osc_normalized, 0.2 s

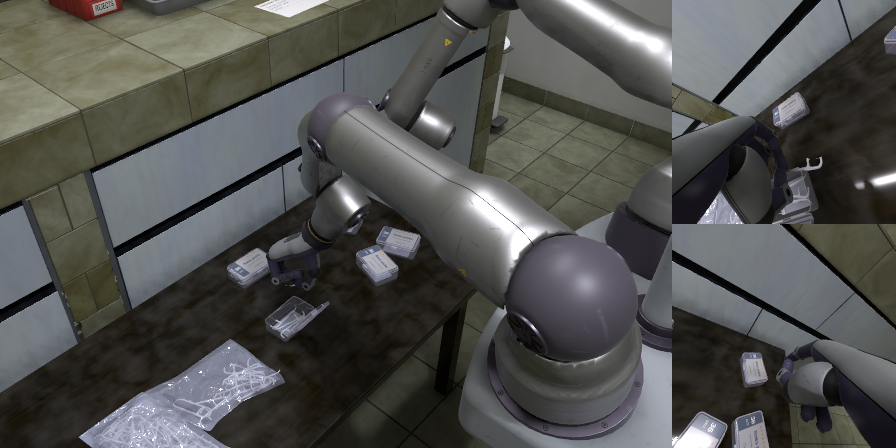R 576 -227 148, 2 -1 -100, 93 -37 2, 0, tips 36 86 104, 29 124 133, 5 28 83, -11 25 77. L 572 51 57, -14 14 -98, -95 -29 10, 0, tips 17 -44 112, 23 -55 114, 5 -32 81, -11 -28 72. Camera -106 651 941, 54 -57 -62, -73 -68 0

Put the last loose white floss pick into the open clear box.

[0.000, 0.000, 0.000, 0.000, 0.000, 0.000, 1.00, 0.000, 0.000, 0.000, 0.000, 0.000, 0.000, 0.000, 0.000, 0.000, 0.000, 0.000, 0.000, -0.060, 0.147, 0.022, 0.087, 0.082, 0.001, 1.00, 0.000, 0.000, 0.000, 0.000, 0.000, 0.000, 0.000, 0.000, 0.007, 0.000, 0.000, 0.006]
